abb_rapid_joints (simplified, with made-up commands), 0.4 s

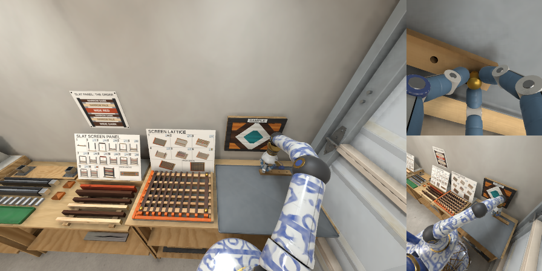R joints 38 62 33 61 -32 66 -89, 622 -226 42, 0 0 -100, 13 99 0, 14, tips 0 -15 147, 13 7 147, -13 7 147. Torso joints 508. Base. Camera 27 154 747, 80 3 -60, 4 -100 0
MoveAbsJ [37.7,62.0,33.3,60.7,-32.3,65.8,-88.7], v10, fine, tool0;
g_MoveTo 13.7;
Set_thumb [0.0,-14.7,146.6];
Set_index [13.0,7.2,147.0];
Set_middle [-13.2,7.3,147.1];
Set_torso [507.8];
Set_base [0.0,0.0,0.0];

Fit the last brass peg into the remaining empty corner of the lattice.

g_MoveTo 0.0;
Set_thumb [0.0,-2.2,139.7];
Set_index [-4.4,-2.4,135.6];
Set_middle [4.2,-2.2,135.7];
